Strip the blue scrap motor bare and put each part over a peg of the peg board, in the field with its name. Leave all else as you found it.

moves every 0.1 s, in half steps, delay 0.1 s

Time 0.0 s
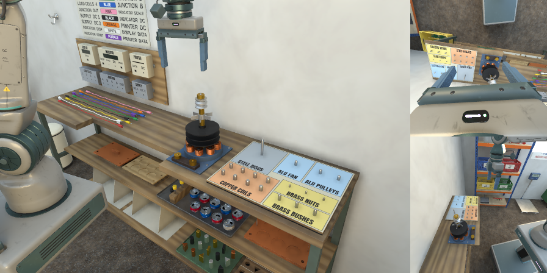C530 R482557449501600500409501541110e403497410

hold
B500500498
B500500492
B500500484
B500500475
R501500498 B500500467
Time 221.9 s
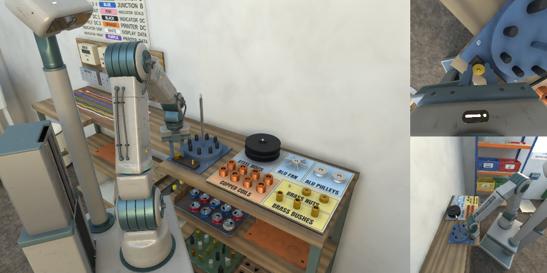C530 R464660498500600500596500529027e450547431

R501500498500388500500
R501500498500388500500e503500499
R500500500500388500500
R502500501500386500500
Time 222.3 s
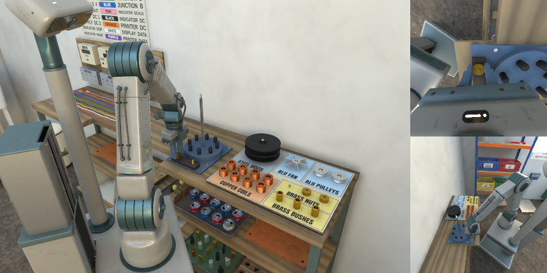C530 R464660498500600500534500594027e452547430

R502500501499388502500
R502500501499388502500
R502500501500388500500
R502500501500388500500
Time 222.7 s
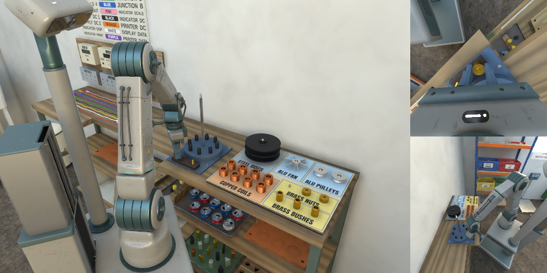C530 R464660498500600500463500593027e454547430

R501500503500388500500
R501500503500388500500
R501500503499388502500
R501500503499388502500
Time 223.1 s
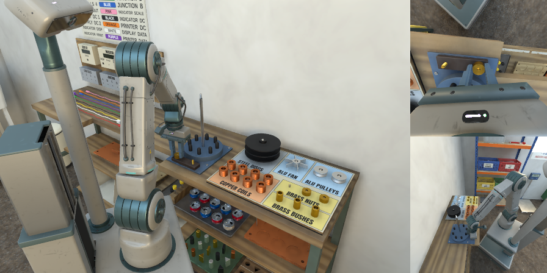C530 R464660498500600500407500536027e456547430

R500500504500388500500
R500500504500388500500
R500500504501386503500
R498500504501386503500e505502498
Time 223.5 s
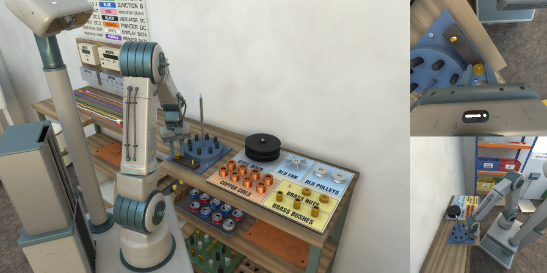C530 R465660498501600500411500455027e458547430

R498500504501388503500
R498500504499388502500
R498500504499388502500
R497500501499388502500
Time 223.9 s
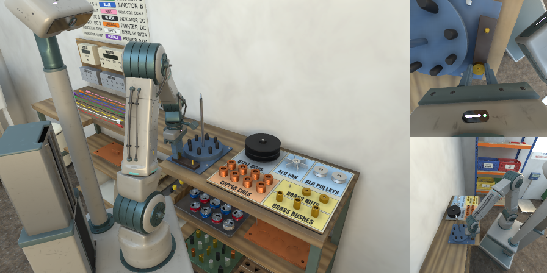C530 R465660498501600500473500404027e460548429

R497500501499388502500
R497500501499388502500
R497500501499388502500
R497500501499388502500
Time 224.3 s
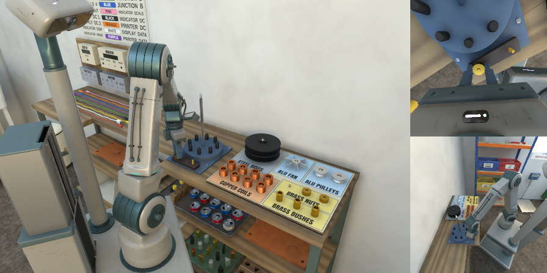C530 R465660498501600500552500415027e463548429

R498500499499394502513
R498500499499426502500
hold
R500500500499534502500
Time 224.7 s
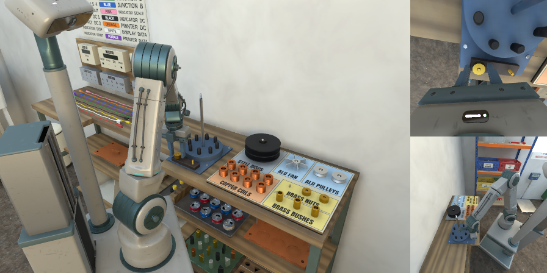C530 R464660498501600501593500462040e466548428

R500500500500586500500
R500500500498610499500
R500498500498612499500
R500498500500612500500
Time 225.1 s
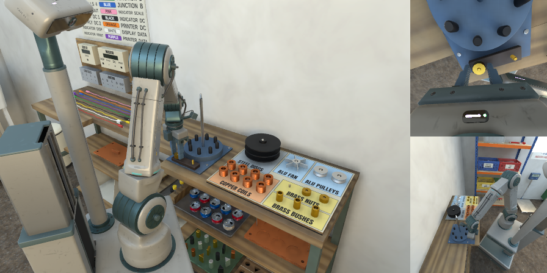C530 R464660498500600500554500416040e465548429

R500500500501614498500
R500500500501614498500
R500500500500612500500
R501500498500612500500e481498502
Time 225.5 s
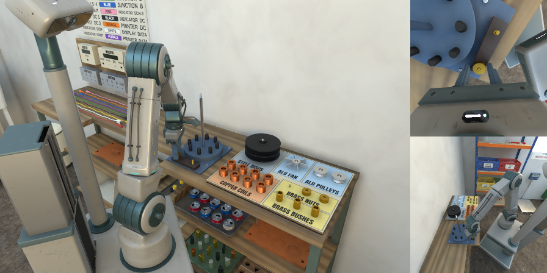C530 R464660498500600500474500403040e462548429

R501500498500614500500
R498500499498612499500
R500500500498612499500
R500500500501614498500
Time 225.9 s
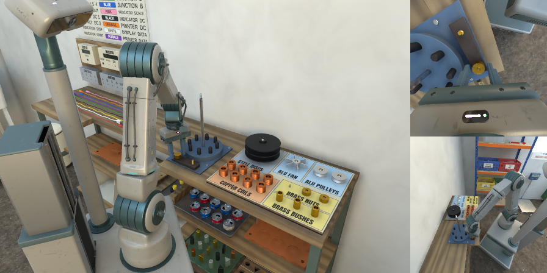C530 R464660498500600500411500454040e458547429

R500500500501614498500
R500500500500612500500
R502500501500612500500
R500498500500612500500
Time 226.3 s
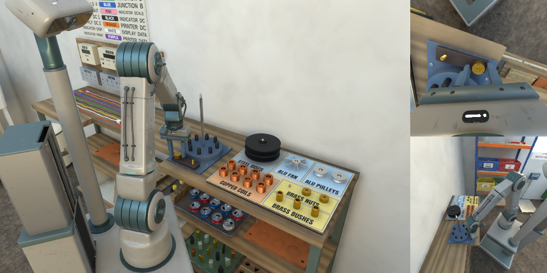C530 R464660498500600500406500535040e456547430

R498498499501614498500
R500500500501614498500
R500500500500612500500
R500500500500612500500
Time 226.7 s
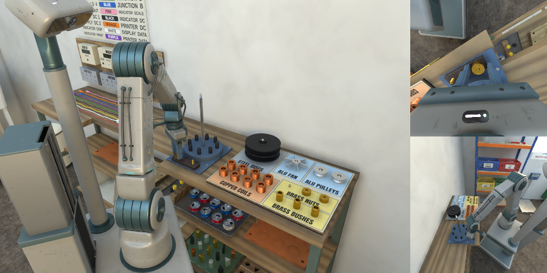C530 R464660498500600500473500596040e454547430

R500500500500612500500
R501500498501614498500
R501500498501614498500
R500500500500612500500
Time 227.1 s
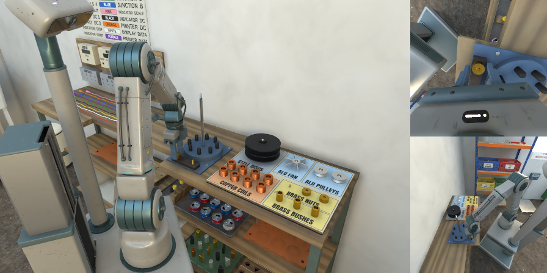C530 R464660498500600500544500590040e452547430

R500500500500612500500
R500500500500612500500e483500503
R500498500501606498476
R500500500501574498500
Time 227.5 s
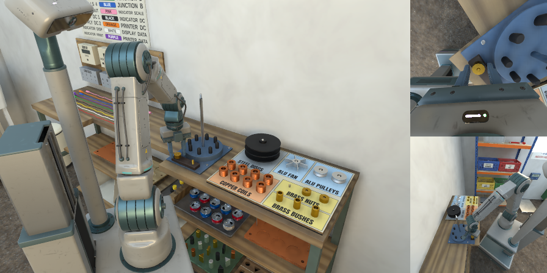C530 R464660498500600500596500528037e450547431

R500500500500536500500
R500500500500512500500
hold
hold
